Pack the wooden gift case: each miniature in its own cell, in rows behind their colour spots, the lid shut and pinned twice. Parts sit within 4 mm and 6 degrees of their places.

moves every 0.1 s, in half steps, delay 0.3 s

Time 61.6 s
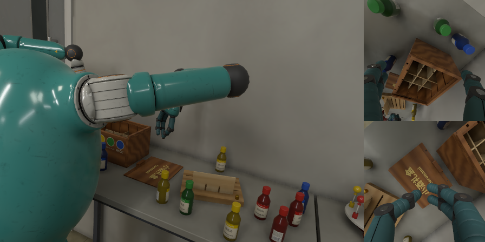C517 R498591496479598501455490589009t500486646i512512647m488513646e543521427 L406583536526597500501500600126t500575645i512426647m488426647e318525522

R591500438498532499500e506486414
R591500438498530499500e501486417
R591502438498530499500
R589510439498530499500
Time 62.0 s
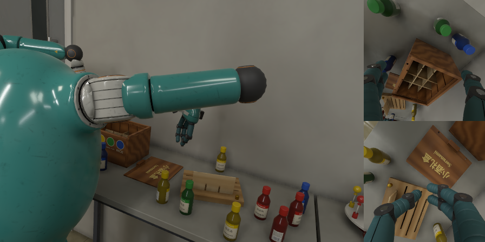C517 R518591482481598504477491597009t500486646i512512647m488513646e546519407 L406583536526597500501500600126t500575645i512426647m488426647e318525522

R586522442498528499500
R566546453498522501500
R546564469500516500500
R523560486499508498500
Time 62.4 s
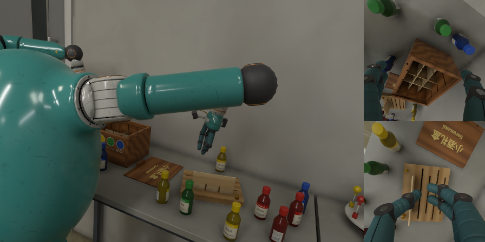C517 R535592471482598507497492600009t500486646i512512647m488513646e545518395 L406583536526597500501500600126t500575645i512426647m488426647e318525522

R509544495
R500524500
hold
hold
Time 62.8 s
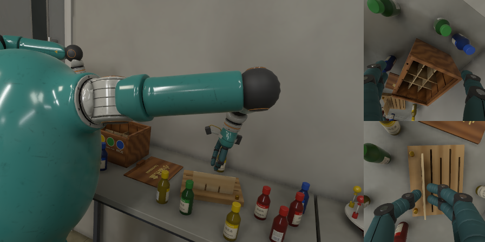C517 R545603464483598508509493599009t500486646i512512647m488513646e545520390 L406583536526597500501500600126t500575645i512426647m488426647e318525522

hold
R501510502
R501520502
R501524502
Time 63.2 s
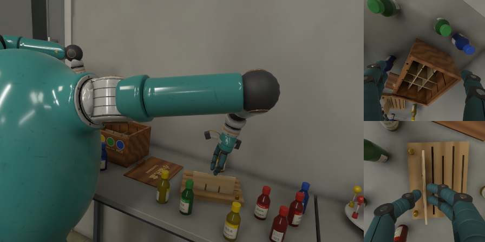C517 R545606464484598508509493599009t500486646i512512647m488513646e545521391 L406583536526597500501500600126t500575645i512426647m488426647e318525522

R500522500500502500500
R500520500
R500516500
R500510500
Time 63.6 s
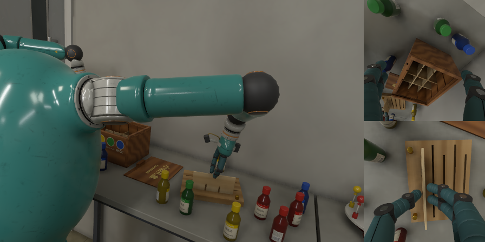C517 R545610464483598508509493599009t500486646i512512647m488513646e546522392 L406583536526597500501500600126t500575645i512426647m488426647e318525522

hold
hold
Rt500504500i500495500m500496500
Rt500505500i500494500
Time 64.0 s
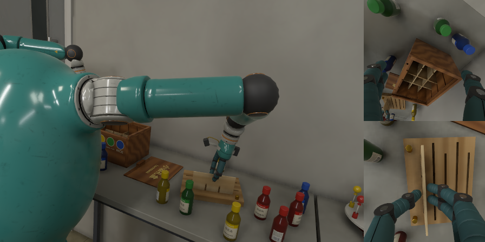C517 R545613464483598508510493599009t500486646i512512647m488513646e546523393 L406583536526597500501500600126t500575645i512426647m488426647e318525522

Rt500505500m500496500
Rt500505500i500494500m500495500
Rt500500499i500499499
Rt500502499i500497499m500499500
Rt500508496i500493497m500496498
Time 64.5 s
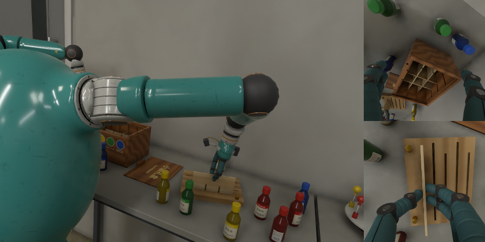C517 R545613464483598508510493599002t500490646i512509647m488509646e546523393 L406583536526597500501500600126t500575645i512426647m488426647e318525522

Rt500515493i500489495m500492496
R500498500t500519491i500486493m500488494
R500484500i500486493
R500464500
R500446500
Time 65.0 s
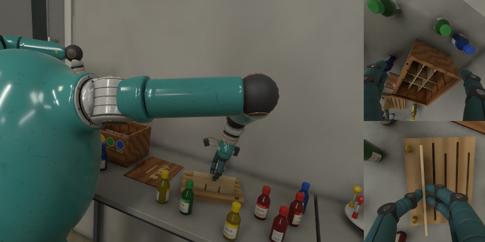C517 R545613464484598508510493599000t500491645i512507647m488508647e546523393 L406583536526597500501500600126t500575645i512426647m488426647e318525522

R500432500
R500412500
R497396503
R488390507501496502500
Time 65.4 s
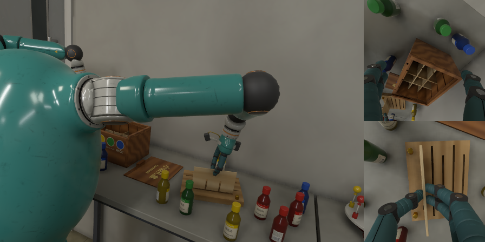C517 R545606464484598509510493599000t500492645i512507647m488507646e545521391 L406583536526597500501500600126t500575645i512426647m488426647e318525522

R474396517499492502500
R451418534498484501500e500482531 Le500502500
R429444550498478501500
R413470561499472502500
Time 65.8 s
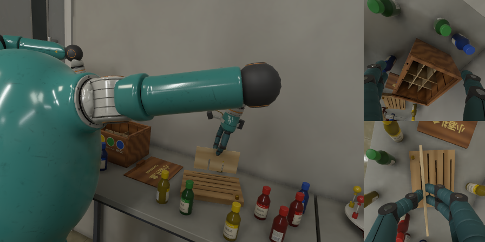C517 R544585465483598509509493599000t500492645i512507647m488508646e544516387 L406583536526597500501500600126t500575645i512426647m488426647e318525522

R406490565499470502500
R406498565499470502500
R406500565499472502500e494496593
R406500565499470502500e489498596
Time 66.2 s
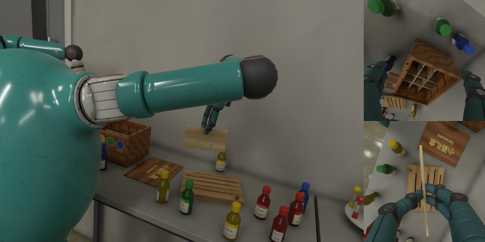C517 R528572476481598504490494599000t500492645i512507647m488508646e545514402 L406583536526597500501500600126t500575645i512426647m488426647e318526522

R406500565499470502500e481502600
R405502563499470502500e475504600
R403498563501470502500
R403502563499472502500
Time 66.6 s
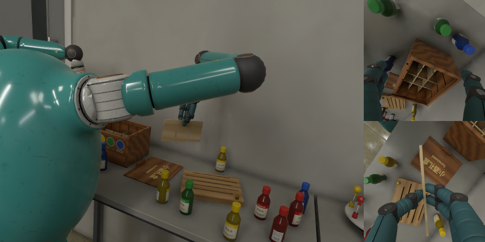C517 R510572488480598499472495596000t500492645i512507647m488508646e543514417 L406583536526597500501500600126t500575645i512426647m488426647e318526522

R406498565501472502500
R407500562499470502500e440504595
R405502563499470502500t500516492m500487494e429502591
R405500563501470502500
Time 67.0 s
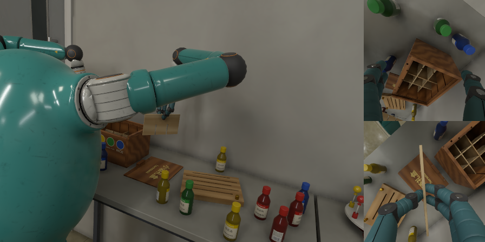C517 R490572501480598493451496587000t500492645i512507647m488508646e536515439 L406583536526597500501500600126t500575645i512426647m488426647e318526522

R405502563501470502500
R405502563499472502500
R405500563498472501500
R405500563500470500500e385506566
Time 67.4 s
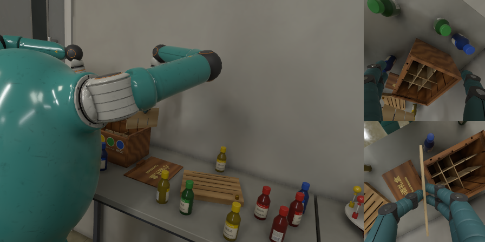C517 R470571515480597488433496574000t500492645i512507647m488507646e521516459 L406583536526597500501500600126t500575645i512426647m488426647e318525522

R406502560501470502500e376506556
R416502556501474502500
R426502549501478502500
R451516532500486500500
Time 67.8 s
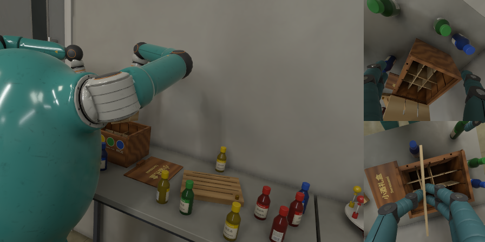C517 R450572528483597482419496558000t500492645i512507647m488507646e499519476 L407583536526597500501500600126t500575645i512426647m488426647e318526522

R476524517500492500500
R494518508
R499508504502500499500
R501500502
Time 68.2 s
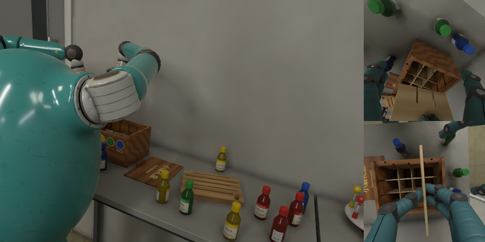C517 R433574539485597479410496543000t500492645i512507647m488507646e472523483 L406583536526597500501500600126t500575645i512426647m488426647e318526522

hold
R500500500
R501506502501502502500
R501514504503506503500
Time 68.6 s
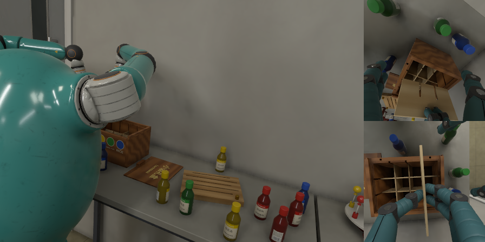C517 R433576539485597479409495542000t500492645i512507647m488507646e471524483 L407583536526597500501500600126t500575645i512426647m488426647e318526522

R501518502
R502520501501502502500
R500518500
R500514500
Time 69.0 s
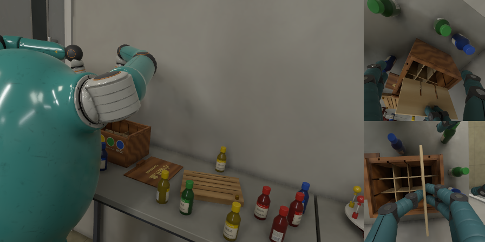C517 R433578540483597481411493544000t500492645i512507647m488507646e474525483 L406583536526597500501500600126t500575645i512426647m488426647e318526522

R500510500502500499500
R500508500504500499500
R498508499507500496500
R497508497509500495500
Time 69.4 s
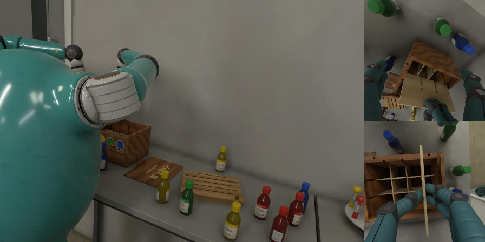C517 R433581540483597481411493545000t500492645i512507647m488507646e474527483 L406583536526597500501500600126t500575645i512426647m488426647e318526522

R498508494507500496500
R498510494508500498500
Re514492496
R499502498
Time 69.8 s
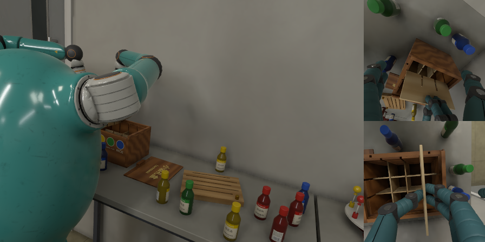C517 R433583539485598485411493544000t500492645i512507647m488507646e478526483 L406583536526597500501500600126t500575645i512426647m488426647e318526522

hold
Ri500487494m500486493
R500502500 Lt500497500i500503500m500503500
R500516500 Lt500488500i500512500m500512500
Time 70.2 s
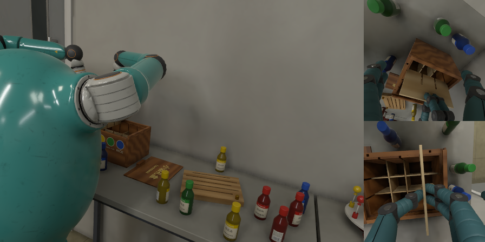C517 R433584538486598489411492544000t500492645i512507647m488507646e480525482 L406583536526597500501500600126t500575645i512426647m488426647e318526522

R500534500 Lt500488500i500512500m500512500
R500550500 Lt500489500i500511500m500511500
R499558498502500499500 Lt500493500i500511500m500511500
R499556498 Lt500494500i500511500m500511500
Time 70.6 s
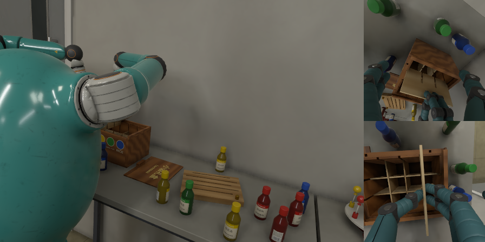C517 R432587538486598488411492544000t500492645i512507647m488507646e481527483 L406583536526597500501500600113t500566646i512436647m488436647e318526522

R500548500 Lt500495500i500511500m500511500
R500538500502500501500 Lt500494500i500511500m500511500
R500530500503500505500 Lt500493500i500511500m500511500
R502530499507500511500e528514495 Lt500492500i500511500m500511500
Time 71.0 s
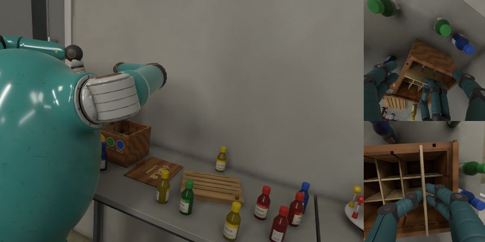C517 R432598538486598489411492544000t500492645i512507647m488507646e482532483 L406583536526597500501500600095t500558646i512446647m488446647e318526522

R502538499508500514500e537520492 Lt500491500i500511500m500511500
R502538499508500514500e533524491 Lt500491500i500512500m500512500
R502532499505500511500 Lt500491500i500512500m500512500
R502522501 Lt500492500i500512500m500512500
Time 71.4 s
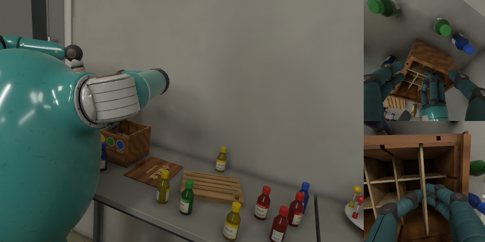C517 R432605538481598492411486544000t500492645i512507647m488507646e484537482 L406583536526597500501500600075t500551646i512459647m488459647e318526522

R500522500501500502500 Lt500490500i500511500m500511500
R498514501 Lt500489500i500506500m500506500
Lt500488500i500504500m500504500
R500502500 Lt500488500
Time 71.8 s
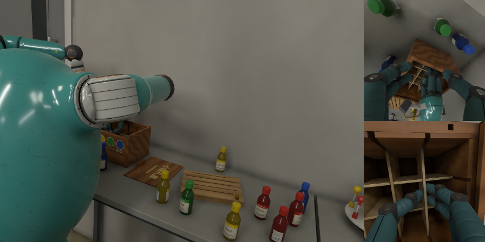C517 R433612538475597495412479543000t500492645i512507647m488507646e489542481 L406583536526597500501500600048t500539646i512474647m488474647e318526522

Lt500493498i500507498m500507498
Rt500512494i500489495m500489494 Lt500496500i500501500m500501500
Rt500505498i500496498m500496498 Lt500497500
Rt500499500i500501500m500501500 Lt500498500
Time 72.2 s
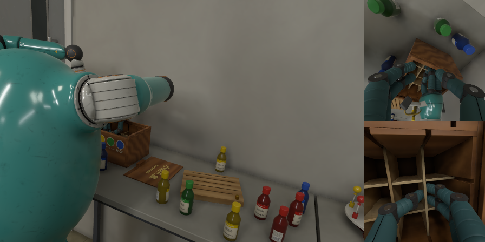C517 R432612538474597495412479543000t500492645i512507647m488507646e489542481 L406583536526597500501500600031t500526646i512478647m488478647e318526522

Rt500498500i500502500m500502500
Rt500497500i500503500m500503500 Li500499500m500499500
Rt500496500i500503500m500503500
hold
Rt500498500i500503500
R500498500m500501500 L499500498
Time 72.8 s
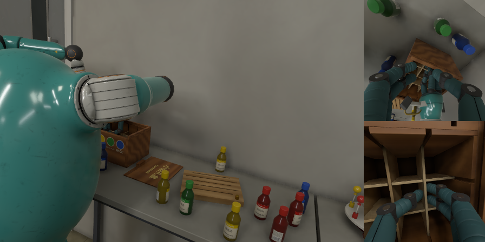C517 R433613538474597495412479543003t500489645i512510647m488510646e489542481 L406583536526597500501500600027t500523645i512478647m488478647e318526522

R500482500 L491506488497498503500
R502462499t500497500i500503499m500503500 L480512472494498508500
R514440490t500490500i500509499m500510500 L466522449491498513500
R528424480499500498500 L453530432488496518500
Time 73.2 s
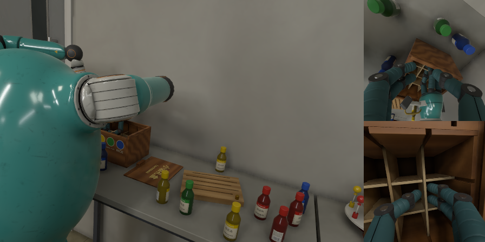C517 R432613538474597495412479543009t500487645i512513647m488512647e489542481 L406583536526597500501500600028t500523645i512478647m488478647e318526522

R549424468501500496500e560446478 L446534421485494521500
R567440455501500496500e574448466 L445534419483496521500
R579458446501500496500 L449534425485496521500
R583466445500500494500 L456532435486496518500
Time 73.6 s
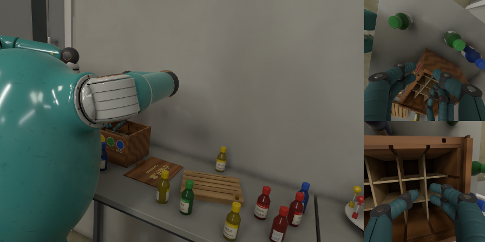C517 R435601536475597496412479543022t500480645i512519646m488519646e494536479 L399587526518598494498506600028t500523645i512478647m488478647e315525520

R584476442498500492500 L472532458490498511500
R584474442498498494500e570472444 L487530481495498505500
R584474444500498494500 L497520495
R584474444500500494500
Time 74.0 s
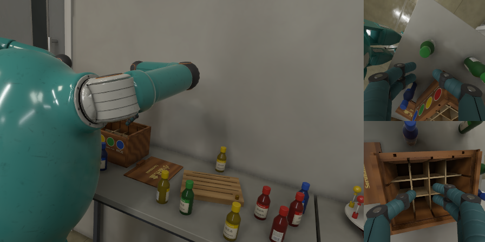C517 R454590524480598497411483543028t500477645i512522646m488522647e515526467 L387595508503598483493517598028t500523645i512478647m488478647e312527518

R584472442500500494500
R586474442500500492500
R584474442500500492500e546476424
R584474442500498494500e539476421
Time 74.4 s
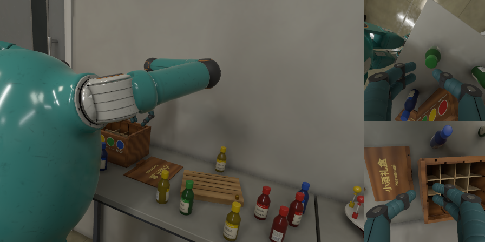C517 R469585513484599498411486543028t500477645i512522646m488522647e526521457 L387599507502598482492518598028t500523645i512478647m488478647e312528518

R584474442500498494500e537480420
R586476442498500494500e532486419
R586476442498500492500e528488418
R584470444500500492500e521484416
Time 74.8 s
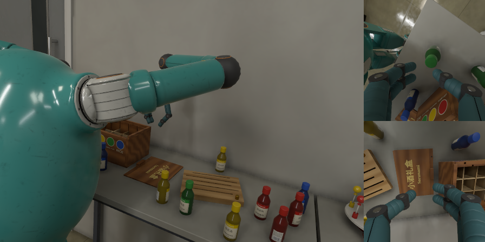C517 R490578499489599499410491542028t500477645i512522646m488522647e538516435 L387598507502598482492518598028t500523645i512478647m488478647e312528518

R584476442500500494500
R584474442500500494500
R582474443500500494500
R575476449500500494500
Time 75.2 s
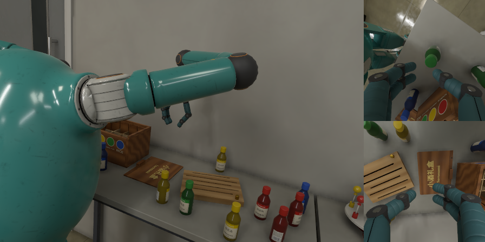C517 R508573486494600499409495542028t500477645i512522646m488522647e543513417 L387598507502598482492518598028t500523645i512478647m488478647e312528518

R558482460500500494500
R538490473
R520496489
hold
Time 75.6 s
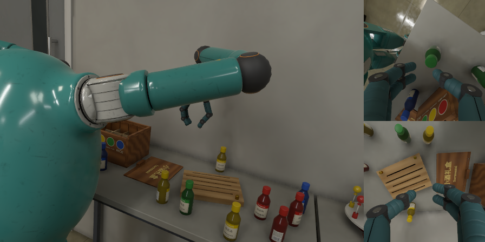C517 R523568476498600500409498542028t500477645i512522646m488522647e544512404 L387598507502598482492518598028t500523645i512478647m488478647e312528518

R500498500
hold
hold
hold
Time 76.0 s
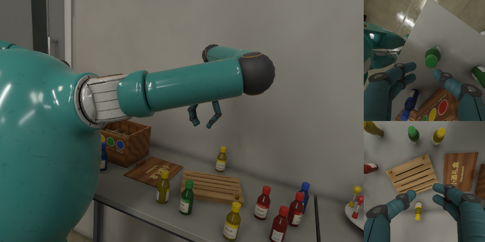C517 R529567472499600500409499542028t500477645i512522646m488522647e544512400 L387598507502598482492518598028t500523645i512478647m488478647e312528518

L489490507506500500500
L481484513513500501500
R500500500 L482494511513500501500
L489510505
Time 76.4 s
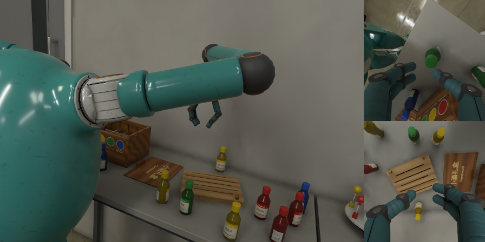C517 R528567472500600500409500542028t500477645i512522646m488522647e544512400 L386598507502598482492518598028t500523645i512478647m488478647e312528518

L495512503502500501500
hold
hold
hold
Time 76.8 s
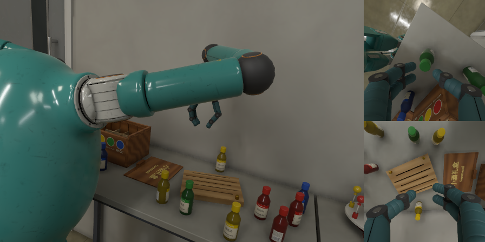C517 R528567472500600500409500542028t500477645i512522646m488522647e544512400 L383598509501599489492511599028t500523645i512478647m488478647e309526516

L502514499
L502526501
L502528499e503508505
L500526500t500497500i500503500m500503500e503504503
